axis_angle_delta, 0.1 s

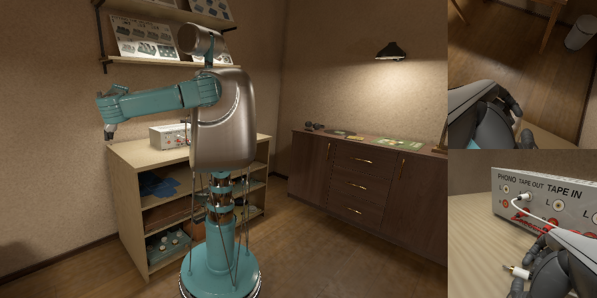R 194 -450 820, 29 46 -84, 86 -52 1, 13, tips 17 27 107, 18 67 108, 6 43 74. L 534 -8 1026, 39 -62 -68, 1 -74 67, 13, tips 17 -27 106, 18 -67 108, 7 -44 74. Base. Camera -19 1036 1276, 0 -96 -29, -100 -1 1

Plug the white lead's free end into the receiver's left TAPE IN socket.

right position: 0.0 0.1 -0.3; rotation: 0.49 0.84 0.22 0.7; gripper: 1.3; thumb: 0.0 0.0 0.0; index: 0.0 -0.1 0.0; middle: 0.0 0.0 0.0
left position: 0.0 0.0 0.0; gripper: 1.3; thumb: -0.1 -0.1 0.0; index: 0.0 0.0 0.0; middle: 0.0 0.0 0.0
base: 0.0 0.0 0.0
